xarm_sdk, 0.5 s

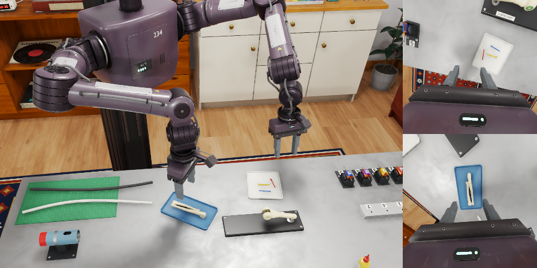R 498 -168 110, 2 1 -100, 37 -93 0, 60. L 602 171 105, 16 -9 -98, -46 -89 0, 50. Camera 1060 -629 927, -56 52 -65, 68 73 0
right.set_servo_cartesian([497.9, -167.8, 109.8, -179.8, -1.3, 21.8])
right.set_gripper_position(463)
left.set_servo_cartesian([602.4, 171.4, 104.8, 179.7, -10.4, -27.1])
left.set_gripper_position(385)

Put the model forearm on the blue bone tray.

finish()
